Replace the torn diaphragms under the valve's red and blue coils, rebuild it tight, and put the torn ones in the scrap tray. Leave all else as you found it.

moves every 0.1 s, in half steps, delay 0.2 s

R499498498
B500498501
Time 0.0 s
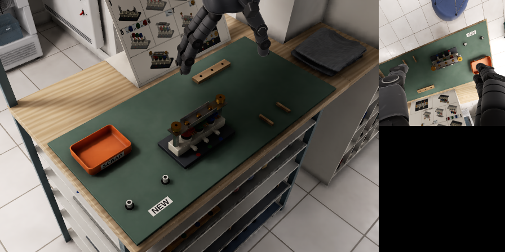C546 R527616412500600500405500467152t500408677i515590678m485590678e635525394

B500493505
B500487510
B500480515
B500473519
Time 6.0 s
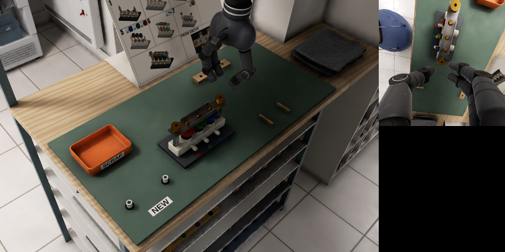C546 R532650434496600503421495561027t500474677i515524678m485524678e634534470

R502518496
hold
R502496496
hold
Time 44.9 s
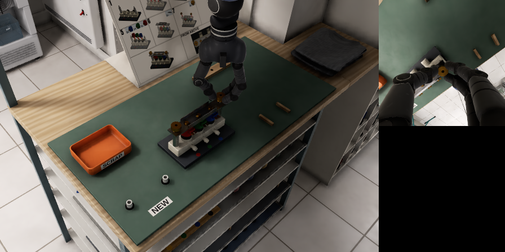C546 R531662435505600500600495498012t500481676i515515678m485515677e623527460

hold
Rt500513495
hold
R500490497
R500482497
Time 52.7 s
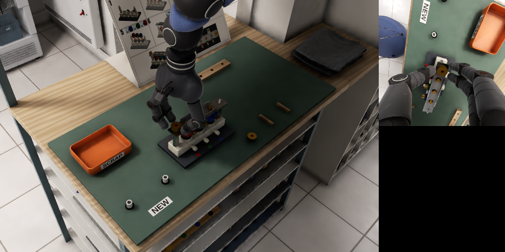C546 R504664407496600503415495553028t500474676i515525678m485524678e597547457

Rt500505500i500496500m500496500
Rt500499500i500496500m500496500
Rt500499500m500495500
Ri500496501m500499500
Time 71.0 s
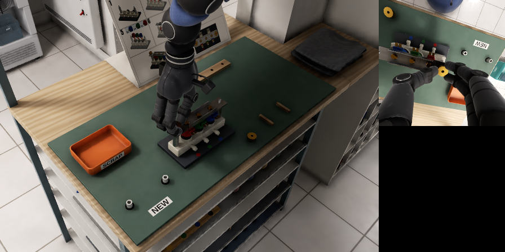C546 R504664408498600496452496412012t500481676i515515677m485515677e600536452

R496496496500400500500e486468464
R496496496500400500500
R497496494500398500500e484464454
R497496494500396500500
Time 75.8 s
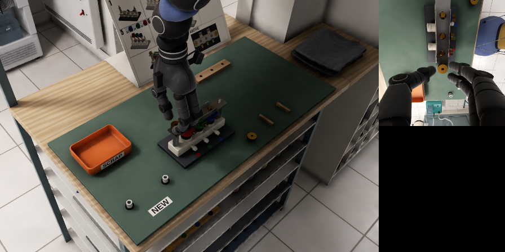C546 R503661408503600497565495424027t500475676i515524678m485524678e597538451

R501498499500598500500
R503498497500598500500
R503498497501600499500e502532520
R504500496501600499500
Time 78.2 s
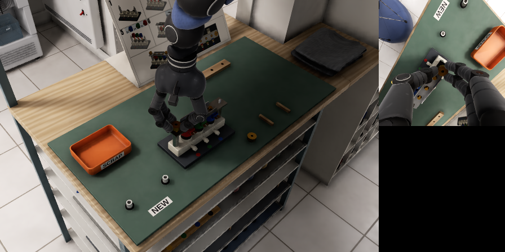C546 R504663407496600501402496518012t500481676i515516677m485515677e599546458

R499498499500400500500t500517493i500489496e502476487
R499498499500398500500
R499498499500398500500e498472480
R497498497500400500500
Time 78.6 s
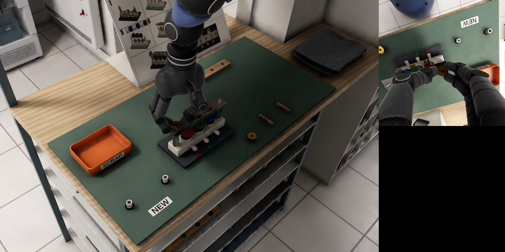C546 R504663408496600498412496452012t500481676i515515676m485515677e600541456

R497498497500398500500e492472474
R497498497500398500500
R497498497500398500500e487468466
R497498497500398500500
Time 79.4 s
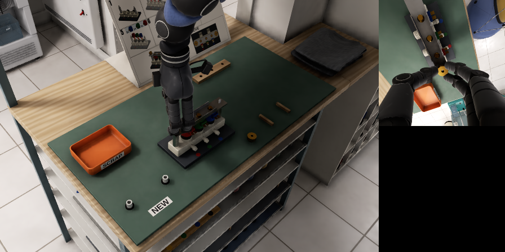C546 R503663408502600496532496405011t500481676i515515677m485515677e597527443

R497498494500396500500e483464447
R497498494500394500500
R499496493501394501500
R499498493500392503500e488466443
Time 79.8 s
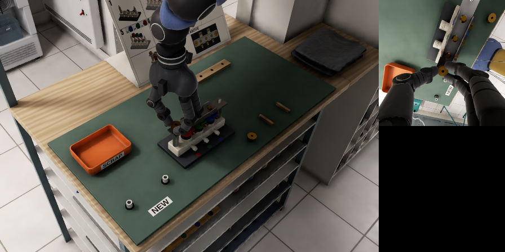C546 R503663408504600498588495453011t500481675i515516677m485515677e594519432

R500498494499390501500
R500496494500390500500
R500498494500390500500
R500498494500390500500e493472443
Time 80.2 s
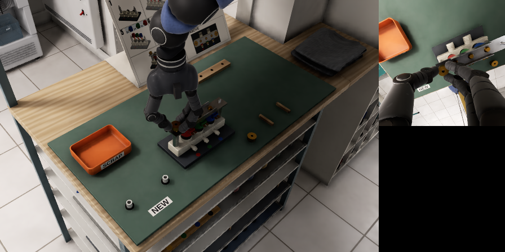C546 R503663407504600502592496539011t500482675i515516677m485516678e592511419

R502496496500392500500
R502496496501394501500e497482462
R500498497499398501500e503492489
R500498497499400501500e505498506
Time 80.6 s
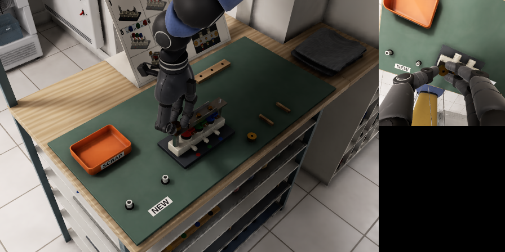C546 R503663407502600504536495593011t500482675i515516677m485516678e590504407

R500498497500402500500e507502513
R499498499500416500500t500509497i500493498m500492497e505506520
R497498497500442500500t500501500i500499500m500499500e506512530
R497498497500470500500t500499500i500501500m500501500e503514533
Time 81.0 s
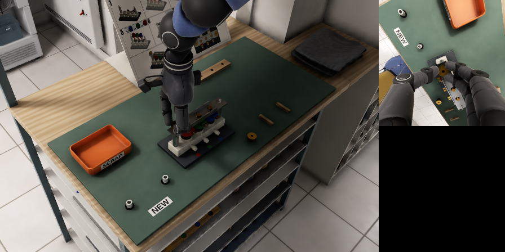C546 R504663407499600504464495593011t500482675i515516677m485516678e592502405

R497498497500488500500t500498499i500503500m500503500
Rt500497499i500504500m500504500
Rt500496500i500505500m500506500
Rt500495501i500505501m500507500
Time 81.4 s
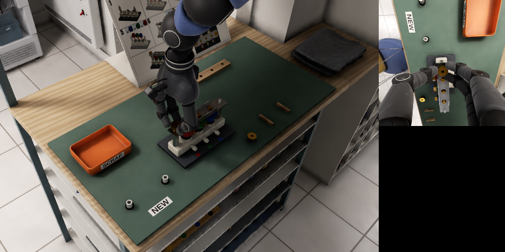C546 R504663407498600504439496579016t500479676i515517677m485518678e593503409

R501494499500502500500t500497501m500505500
R501486499500506500500m500502500e506506519
R500482497500522500500i500502500e510520548
R500488497500550500500e508534567
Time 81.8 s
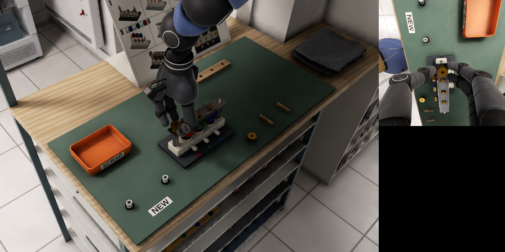C546 R503663407498600504440496580027t500474676i515523678m485525678e593503410

R497494497500578500500
R499498496500596500500
R497498494501604499500
R497498497501606499500
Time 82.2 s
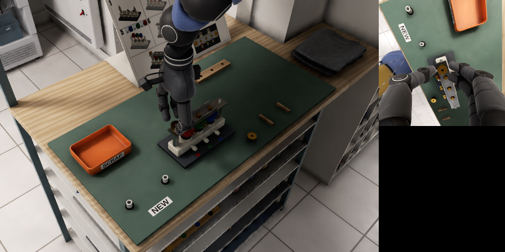C546 R503661407499600504469496595028t500474676i515524678m485525678e595508420

R497498497501610499500
R499498499500610500500e492540538
R499498499501608501500
R500498500503608500500
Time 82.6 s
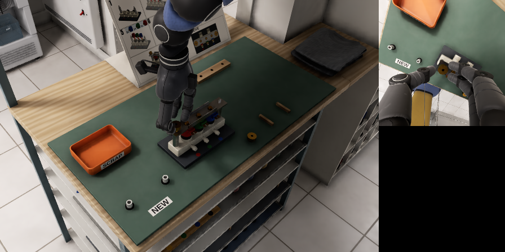C546 R503661407502600504545496589028t500474676i515525678m485525678e594516429

R500498500501608499500
R500500500500606500500e497546541
R499498501500604500500
R500498500500604500500
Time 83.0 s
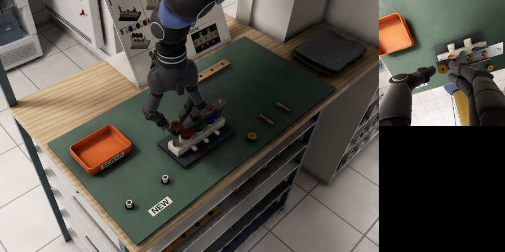C546 R503661407504600502595496530028t500474676i515525678m485525678e594524437

R501498499500604500500e503544538
R501500499500602500500
R501498499501600499500
R503498500501598499500e506540533
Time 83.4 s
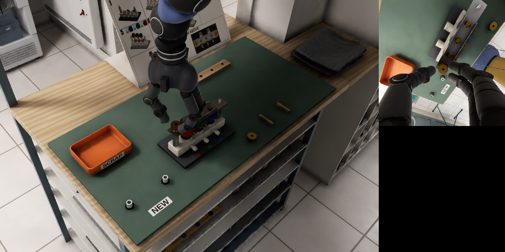C546 R502661408504600498590496456028t500474676i515525678m485525678e596532446

R503498497500600500500
R503498497500598500500e509538530
R503500497500598500500
R503498497500598500500e506534524
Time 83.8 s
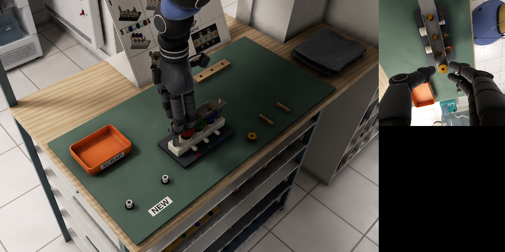C546 R503660408501600496537496407028t500474676i515525678m485525678e598540454

R503498497500600500500
R502496496500600500500
R504500496500600500500e501530516
R503498494500598500500
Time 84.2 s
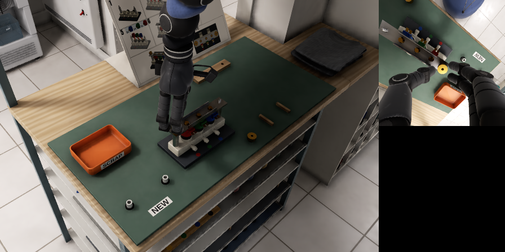C546 R503661408499600496475496403028t500474676i515525678m485525678e600547459

R503498494500598500500
R502498496500598500500e493526507
R500498494501598499500
R500498492500594500500e492482486
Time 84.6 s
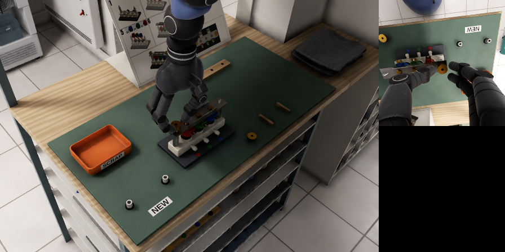C546 R504661408496600498412495453028t500474676i515525678m485525678e600553462

R499500493500586500500t500502500i500498500m500498500e497438467
R499500496501560501500t500505500i500495500m500495500e500444470
R502510496500528500500
R501514499t500505500i500495500m500495500
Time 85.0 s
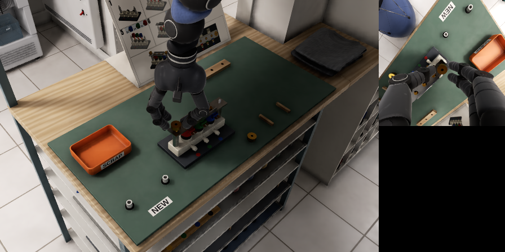C546 R504661407496600501402496519027t500475676i515524678m485525678e599548459

R501508501500502500500t500505500i500495500m500495500
Rt500499500i500495500m500495500
Rt500499500i500500501m500495500
Rt500503499i500498499m500499499
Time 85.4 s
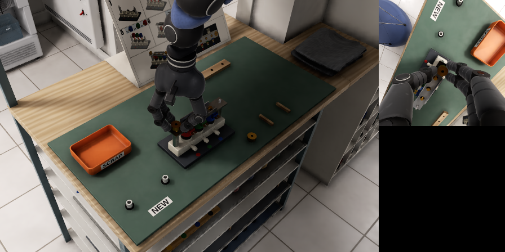C546 R504663407496600501405496531017t500479677i515519678m485519678e599547458

Rt500512496i500493497m500494497
R500498497500498500500t500515494i500490496m500492496
R500498497500478500500t500514495m500491497
R499498499500450500500t500515494i500490496m500490496e503488497
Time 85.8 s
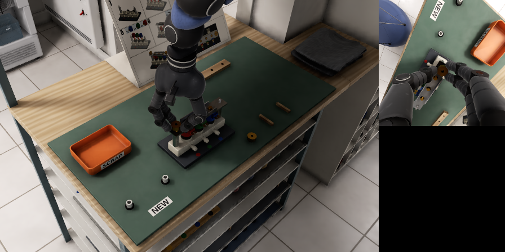C546 R504663407496600502405496531015t500480677i515517678m485517678e599547458

R499496499500426500500t500516494i500489496m500488496
R499496499500410500500t500518492i500488495m500487495e506478492
R497496500500402500500t500519492i500487495
R497496500500398500500e502476487
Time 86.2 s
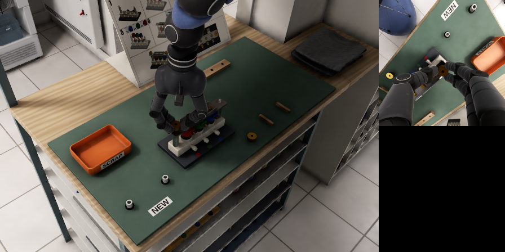C546 R504663407496600500400496508012t500481676i515516677m485516677e599545457

R497496500500400500500
R496496498500400500500e498472480
R496496498500400500500
R497496497500400500500e492470474
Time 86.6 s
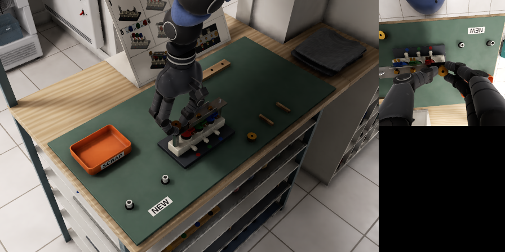C546 R504663408497600497425496434011t500481676i515515677m485516677e600539454

R496496496499400501500
R496496496500398500500e487468466
R496496496500396500500
R496496493500396500500e484464454
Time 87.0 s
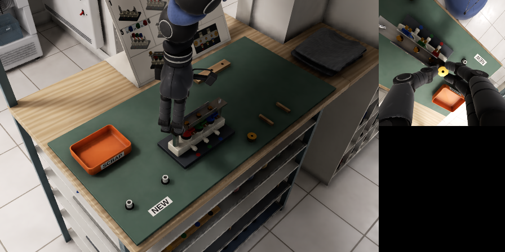C546 R503663408499600496479496402011t500482676i515515677m485516677e599532449

R497496494500396500500e484464454
R497496494500394500500
R497496494500396500500e483464450
R499496493500394500500
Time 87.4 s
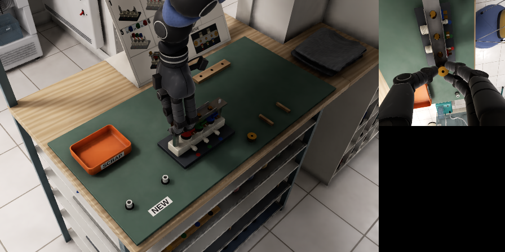C546 R503663408503600497559495420011t500482676i515516677m485516677e596524440

R499496493500392500500e485464443
R499496493499392501500
R500496494499392501500e489466444
R500496494500406500500e493482466
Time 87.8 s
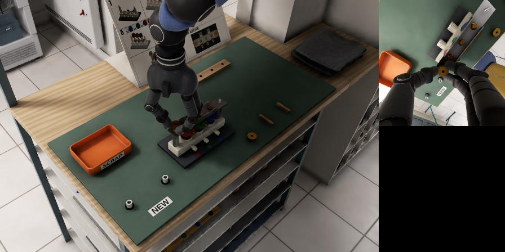C546 R503663407505600499597495475011t500482676i515516677m485516677e593516428

R500496494501430501500e497506506
R502498496500458500500e502520528
R501494499e502518526
R500492497500498500500t500516493m500486495e501514518
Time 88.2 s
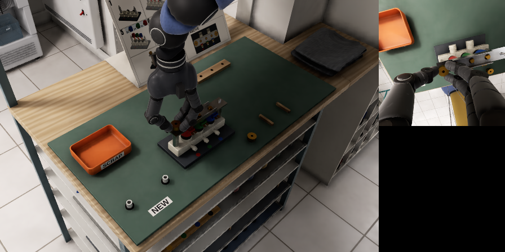C546 R503663407504600503587495549011t500483676i515516677m485516678e592512421

Rt500511495i500491497m500490496
hold
hold
R500490497e500506508
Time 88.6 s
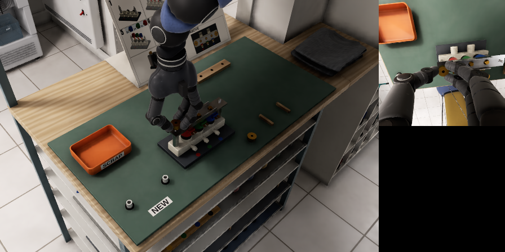C546 R503662407504600502583495556011t500482676i515516677m485516678e593514425

R500480497e505508514
R500468497e511510523
R502462496500502500500e512514530
R506464486500520500500e510522537
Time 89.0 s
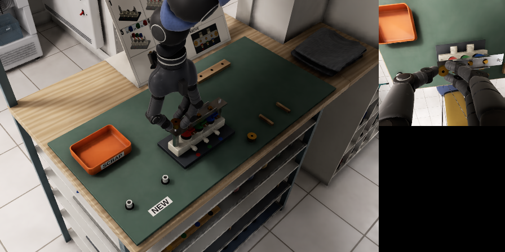C546 R503661407504600503583495556012t500482676i515516678m485516677e594514426

R512474475500542500500t500513495e506528538
R518484461501564499500e503548552
R523490451501582499500t500516494i500488496m500487495
R526498448500588500500t500518493i500487495m500486495
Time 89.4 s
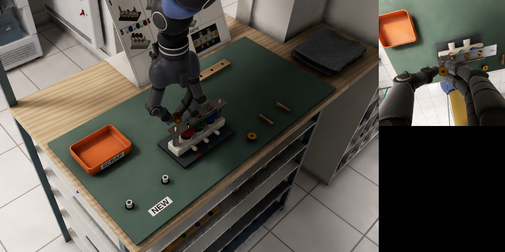C546 R504654405504600502590496543012t500482676i515516678m485516677e597517434

R526500448500588500500
R526518448499586499500m500486494
R524542450499584499500m500485494e482554528
R520568460500572497500
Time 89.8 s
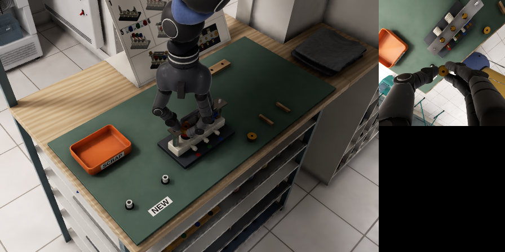C546 R508653396503600500600497491011t500482676i515516678m485516678e598526443

R517588468501554499500
R511600476500536500500
R508604485499522501500e468576519
R504586493499512501500
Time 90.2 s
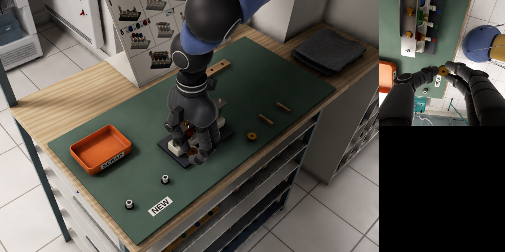C546 R513664387504600498579496439011t500482676i515516678m485516678e593538448

R503564494500506500500
R502534496
R500512497
Rt500515494i500488495m500487495
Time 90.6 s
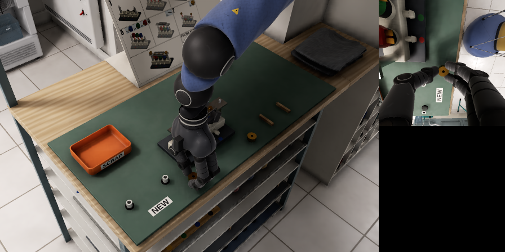C546 R514685385503600497569495428011t500482676i515516678m485516678e587551451

R500498497t500511495i500491496m500490496
Rt500511496i500491497
Rt500505498i500496498m500495498
R500496497t500501500i500500501m500501500
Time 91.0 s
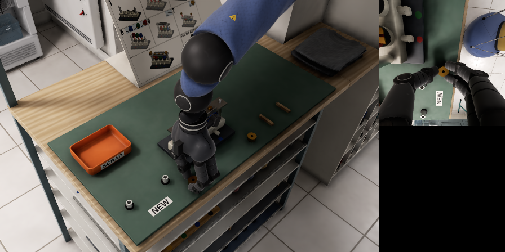C546 R514687384503600497569495428011t500482676i515516677m485516678e586553451

Rt500499500i500502500m500502500
Rt500498500i500503500m500503500
Rt500497500i500504500m500503500
Rt500494500i500506500m500505500
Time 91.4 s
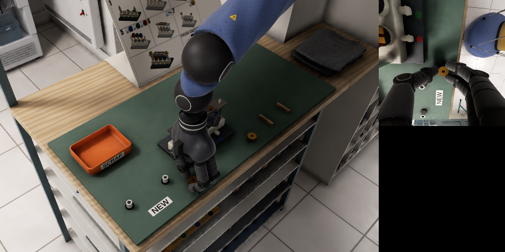C546 R514687384503600497569495428015t500481677i515518678m485518678e587553451

Ri500505500m500505500
hold
R500496497
R500482497
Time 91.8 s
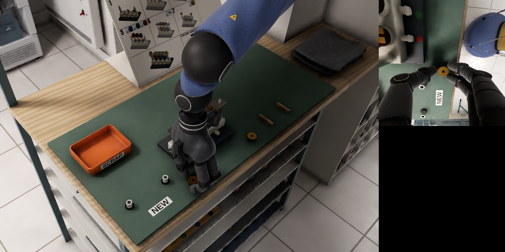C546 R514687384503600497569495428025t500475677i515523678m485523678e587553451

R500466497
R500450497
R500440497e517464495
R500436497e519460494
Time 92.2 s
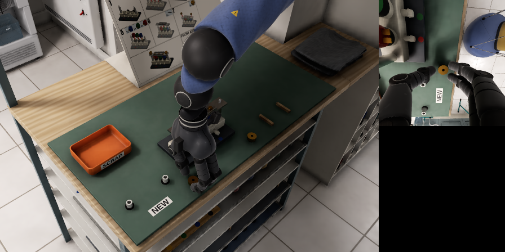C546 R514684384503600497569495428028t500474677i515524678m485525678e588551451

R501434499t500496500i500504500m500503500e520462495
R501426510t500490500i500510500m500510500e528458498
R502416523
R504424551
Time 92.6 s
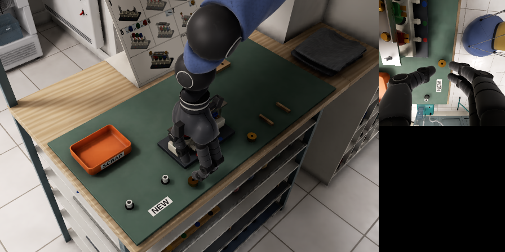C546 R514673384503600497569496428028t500474677i515525678m485525678e592542449

R507444578
R508468599
R509488606e548498534
R508502599e542502530
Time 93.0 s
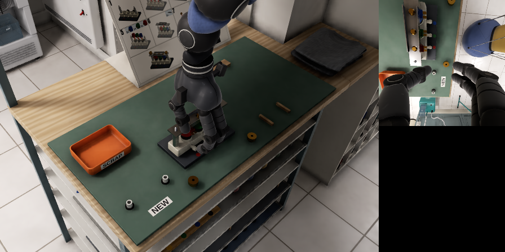C546 R515657393503600497569496428047t500464677i515534678m485534678e602534452

R509508588e533508527
R505516558e516514520
R502520531
R500516508
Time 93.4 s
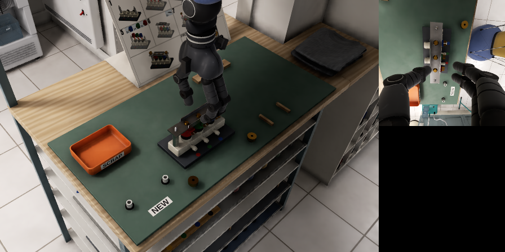C546 R517656417503600496569495428048t500464677i515534678m485535678e611534459

hold
R502498496
hold
hold
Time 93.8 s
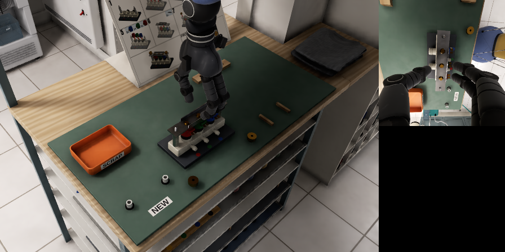C546 R517659421503600497569495428048t500464677i515534678m485535678e612536460

hold
R499510496
R497522494
R499528496
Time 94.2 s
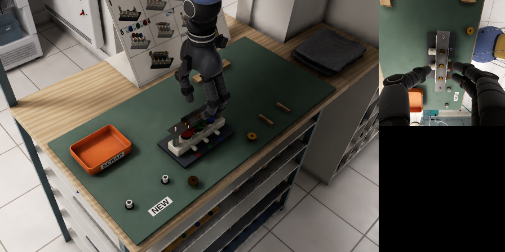C546 R517659421503600497569495428048t500464677i515534678m485535678e612536461

R500528497
R500522497
R502516496
hold
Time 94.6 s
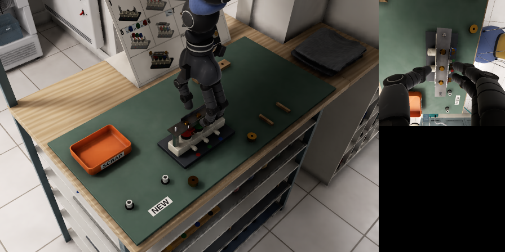C546 R517666421503600497569495428048t500464677i515534678m485535678e610539461

hold
hold
Rt500505500i500495500m500495500
hold
Rt500505500i500495500
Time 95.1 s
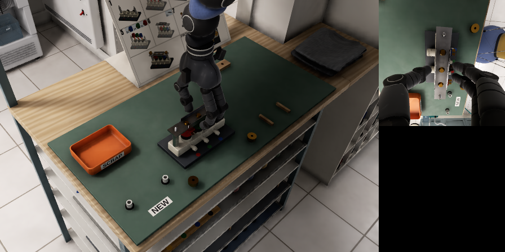C546 R517667421503600497569495428048t500464677i515534678m485535678e610541462

Rt500505500i500495500m500495500
Rt500505500i500495500m500495500
Rt500505500i500495500
Rt500505500i500495500m500495500
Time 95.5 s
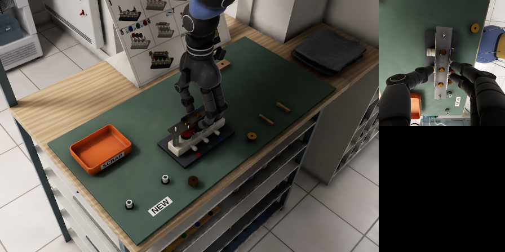C546 R517667421503600497569495428036t500470677i515529678m485529678e610541462

Rt500499500i500499500m500495500
Rt500502500m500499500
Rt500508497i500494498m500496498
Rt500516495i500490497m500492497
Rt500519493i500486496m500487496
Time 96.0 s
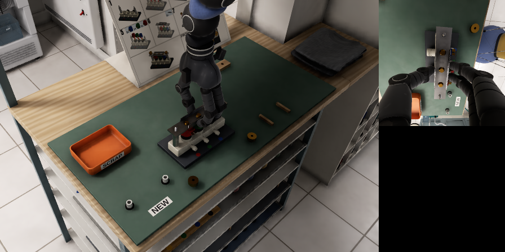C546 R517667421503600497569495428030t500473677i515525678m485525678e610541462

hold
Ri500486496m500487496
hold
R500490497
R500478497
R500460497e510480493
R500446497e513472491
